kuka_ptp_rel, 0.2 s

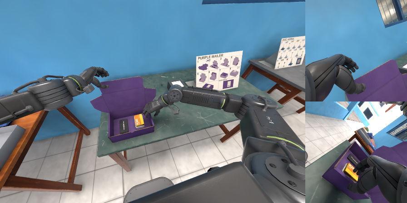R joints 62 55 -77 113 91 -47 -40, 456 -107 884, 15 9 -99, 7 99 10, 31, tips 13 17 104, 18 61 105, 3 61 105, -11 62 102, -23 64 92. L joints 98 55 -95 126 29 -44 97, 544 73 1104, 41 -50 -77, -85 10 -51, 42, tips 13 -12 104, 18 -67 105, 4 -67 105, -10 -67 102, -23 -69 92. Torso joints 703. Base. Camera 130 -22 1373, 65 -19 -74, -27 -96 0

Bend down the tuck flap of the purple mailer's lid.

R: PTP_REL {A1 0.03, A2 0.01, A3 -0.03, A4 0.16, A5 -0.17, A6 0.01, A7 0.21}
R: GRIP(31.3)
L: PTP_REL {A1 -0.06, A2 -1.09, A3 0.38, A4 -0.71, A5 0.89, A6 -1.00, A7 0.10}
L: GRIP(41.9)
